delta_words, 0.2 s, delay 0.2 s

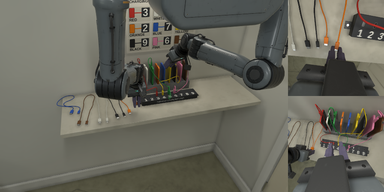R 133 499 1037, -36 79 50, 81 0 58, 21. L -31 679 932, 1 100 8, 98 -3 22, 11. Base. Camera 1514, 1 56 83, 100 -1 0

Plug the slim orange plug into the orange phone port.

R right 0 L left 1 up 30 away 11 tipaway 16 cw 6 tipright 3 close 11 B500500500
